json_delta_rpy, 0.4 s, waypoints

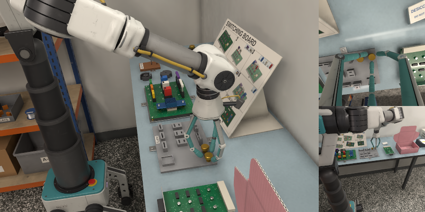R 555 -446 22, 0 0 -100, -63 -78 0, 32, tips 0 -22 199, 20 12 199, -19 11 199. Base. Camera 388 -1090 616, 5 84 -53, 99 -12 -9

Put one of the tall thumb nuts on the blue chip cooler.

{"arm": {"position": {"x": 0.5, "y": -0.4, "z": -3.9}, "grip": 0.10, "thumb": {"thumb_x": 0.0, "thumb_y": 5.6, "thumb_z": 0.0}, "index": {"index_x": -6.0, "index_y": -3.9, "index_z": 0.0}, "middle": {"middle_x": 5.9, "middle_y": -3.1, "middle_z": -0.2}}, "base": {"forward": 0.0, "left": -0.1, "turn_left": 0.0}}
